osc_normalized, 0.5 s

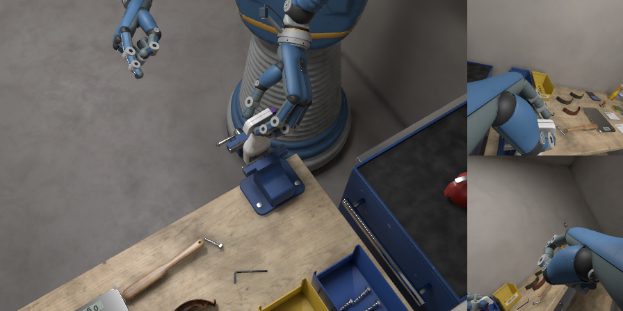R 555 -308 1166, 54 77 -34, 83 -45 32, 0, tips 56 124 151, 50 176 193, 9 65 103, -18 60 95. L 673 -8 1156, 56 -53 -64, -69 -72 -1, 36, tips 27 -44 198, 37 -106 200, 7 -105 200, -22 -103 193. Camera 1422 159 2448, -44 -14 -89, -24 97 -3

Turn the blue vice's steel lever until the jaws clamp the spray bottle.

[-0.169, 0.480, -0.528, -0.120, -0.037, 0.134, 1.00, 0.000, 0.000, 0.000, 0.000, 0.000, 0.000, 0.000, 0.000, 0.000, 0.000, 0.000, 0.000, -0.124, 0.153, 0.426, 0.000, 0.000, 0.000, 0.25, -0.002, 0.084, 0.000, 0.001, -0.098, 0.000, -0.001, -0.095, 0.000, -0.001, -0.102, 0.005]
